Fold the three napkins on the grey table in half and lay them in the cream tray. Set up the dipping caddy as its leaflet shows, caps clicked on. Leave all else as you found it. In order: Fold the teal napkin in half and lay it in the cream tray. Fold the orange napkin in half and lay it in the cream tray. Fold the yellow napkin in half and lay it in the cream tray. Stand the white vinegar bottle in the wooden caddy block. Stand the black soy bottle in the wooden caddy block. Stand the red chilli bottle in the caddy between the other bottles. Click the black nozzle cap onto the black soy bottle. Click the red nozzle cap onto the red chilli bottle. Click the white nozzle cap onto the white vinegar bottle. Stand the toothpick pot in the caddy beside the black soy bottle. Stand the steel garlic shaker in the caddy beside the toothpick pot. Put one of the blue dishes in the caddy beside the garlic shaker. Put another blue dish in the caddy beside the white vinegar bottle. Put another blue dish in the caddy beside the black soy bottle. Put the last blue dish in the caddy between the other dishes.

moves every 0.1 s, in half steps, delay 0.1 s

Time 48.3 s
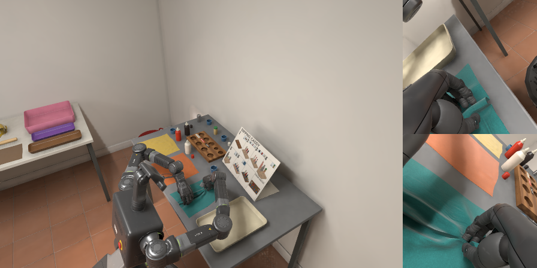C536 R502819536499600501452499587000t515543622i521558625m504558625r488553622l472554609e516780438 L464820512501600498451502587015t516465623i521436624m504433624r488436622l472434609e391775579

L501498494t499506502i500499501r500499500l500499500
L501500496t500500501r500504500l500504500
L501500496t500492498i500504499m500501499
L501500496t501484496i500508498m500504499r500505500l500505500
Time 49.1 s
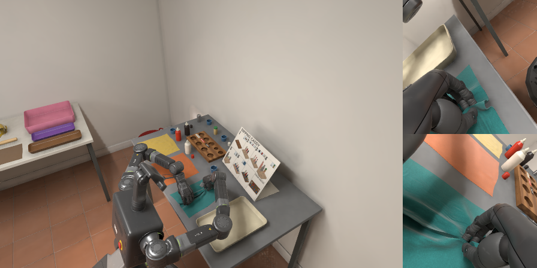C536 R502820536499600501452498587000t515543622i521558625m504558625r488553622l472554609e516780438 L465820511501600498451502587001t516455620i521441624m504438624r488440622l472437610e393775579

L501498494i500504499m500502500l500502500
L501498494t501495499i500505499m500502500r500502500
Ll500501500
L501498494l500501500
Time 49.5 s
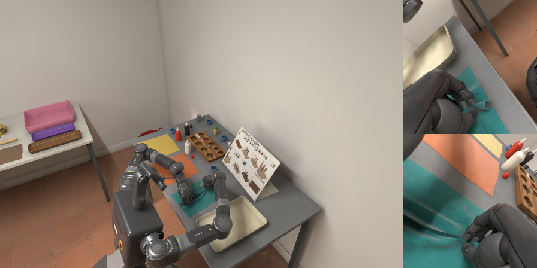C536 R502820536499600501452499587000t515543622i521558625m504558625r488553622l472554609e516780438 L465820510501600498451502587000t516455621i521442624m504440624r488442622l472440610e393775579

L503498495t501493498i499506498m500502500r500502500l500502500
hold
hold
Lt501493497i500508498m500502500r500501500l500502500
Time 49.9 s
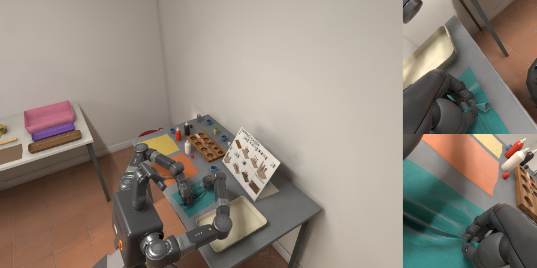C536 R502819536499600501452499587000t515543622i521558625m504558625r488553622l472554609e516780438 L466820510501600498451502587000t516455621i521441625m504441624r488444622l472442610e394775579

hold
Lm500503499r500501500
Lt501492497
Lr500501500
hold
Li499508497
Lt501491496l501501500
hold
hold
L500500498
hold
L500502498
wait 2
R500498498 L500498498
R500492498 L500494498
R500484498 L500486498
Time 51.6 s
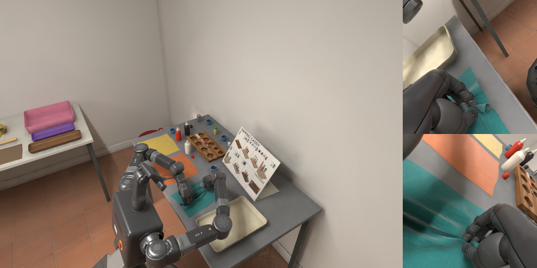C536 R502819536499600501452499587000t515543622i521558625m504558625r488553622l472554609e516780438 L466820510501600498451502587000t516455622i521442625m504442624r488446622l473444609e394775579

R500476498 L500478498e502486500
R499466496 L497468497t501491497
R499460496 L497462497
R499454496e499474504 L498456498
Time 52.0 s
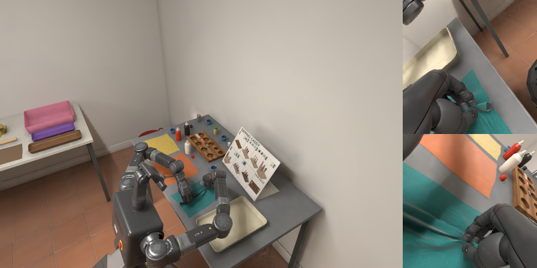C536 R502815536499600501452499587000t515543622i521558625m504558625r488553622l472554609e517778438 L466815510501600498451502587000t516455622i521442625m504442624r488446622l473444609e394773579

R501454496e499472504 L500454498m500503499r500501500
R503452495e499472504 L500450498
R503452495e497474505 L498452498
R501450496 L498450498
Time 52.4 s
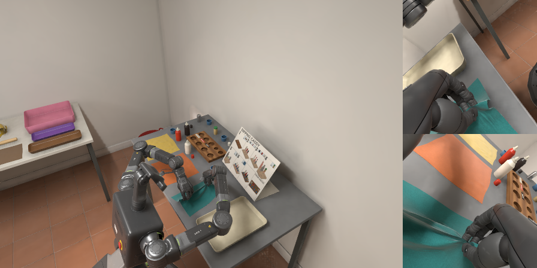C536 R502805535499600501452499588000t515543622i521558625m504558625r488553622l472554609e517772439 L466806510501600498451502587000t516455622i521442625m504442624r488446622l473444609e394769579

R501448496 L498450498i500509497
R503448493 L498450498
R505448493 L498450498
R505448493 L498448498
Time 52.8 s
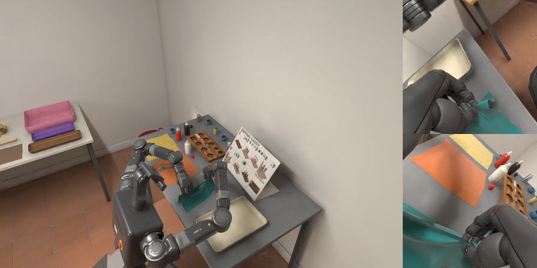C536 R503797535499600501452499587000t515543622i521558625m504558625r488553622l472554609e516768439 L465797510501600498451502587000t516455622i521442625m504442624r488446622l473444609e395766579

R503448493 L496448499t501491496
R503450493 L496448499
R503452493 L496452499e505480497
R505458493 L498458498e502478498
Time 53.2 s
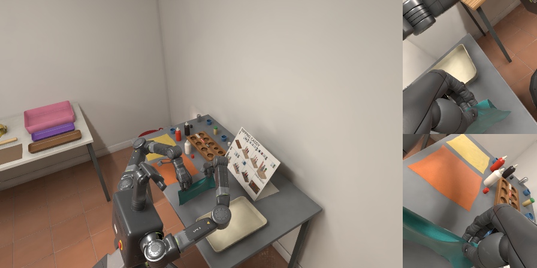C536 R503787534499600501452498587000t515543622i521558625m504558625r488553622l472554609e515763440 L465788511501600498451502587000t516455622i521442625m504442624r488446622l473444609e396763578

R505466493 L498466498
R503474495e495482503 L498476498
R502484498e495486505 L498484498
R502492498
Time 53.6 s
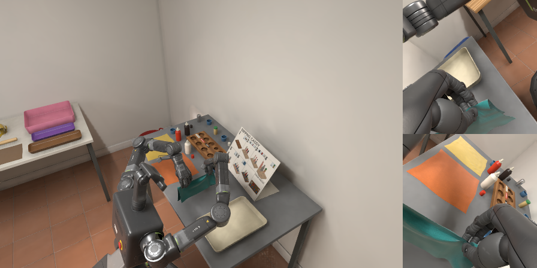C536 R504781533499600501452498587000t515543622i521558625m504557625r488553622l472554609e514759440 L465782511501600498451502587000t516455622i521442625m504442624r488446622l473444609e396759578

hold
hold
hold
hold
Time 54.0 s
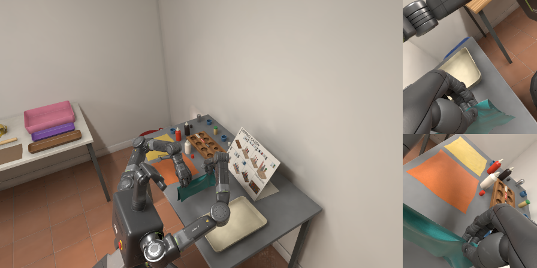C536 R504781533499600501452499587000t515543622i521558625m504557625r488553622l472554609e514759440 L465781511501600498451502587000t516455622i521442625m504442624r488446622l473444609e396759578

hold
hold
hold
hold
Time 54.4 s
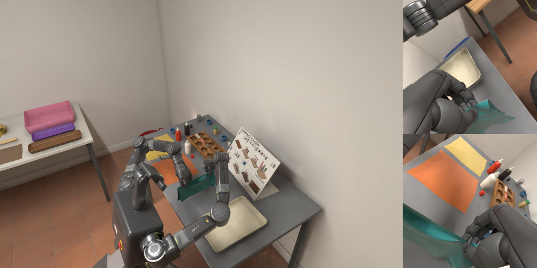C536 R504781533499600501452499587000t515543622i521558625m504557625r488553622l472554609e514759440 L464781511501600498451502587000t516455622i521442625m504442624r488446622l473444609e396759578

hold
hold
hold
hold
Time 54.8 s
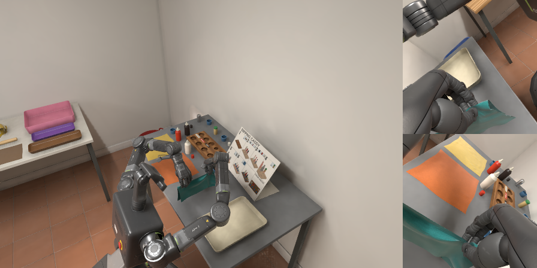C536 R504781533499600501452499587000t515543622i521558625m504557625r488553622l472554609e514759440 L464781511501600498451502587000t516455622i521442625m504442624r488446622l473444609e396759578

hold
hold
hold
hold
hold
